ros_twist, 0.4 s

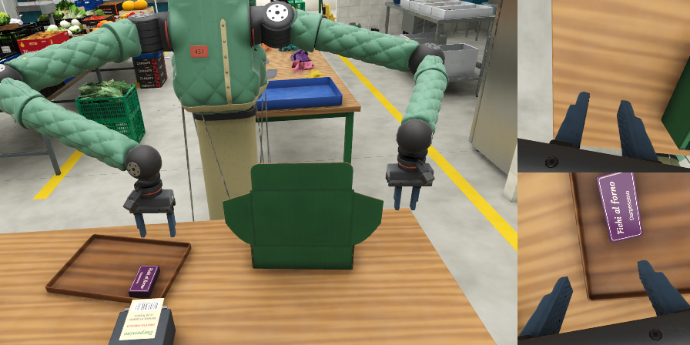R 745 -134 135, 5 0 -100, -9 -100 0, 72. L 702 551 145, 0 0 -100, -10 -99 0, 32. Base. Camera 1619 162 778, -88 -1 -48, 2 100 -6

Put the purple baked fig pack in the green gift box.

right_twist: {linear: {x: 0.048, y: -0.091, z: 0.000}, angular: {x: 0.00, y: 0.00, z: 0.00}}
right_gripper: {position: 0.072}
left_twist: {linear: {x: 0.000, y: 0.000, z: 0.000}, angular: {x: 0.00, y: 0.00, z: 0.00}}
left_gripper: {position: 0.032}
cmd_vel: {linear: {x: 0.000, y: 0.000}, angular: {z: 0.000}}
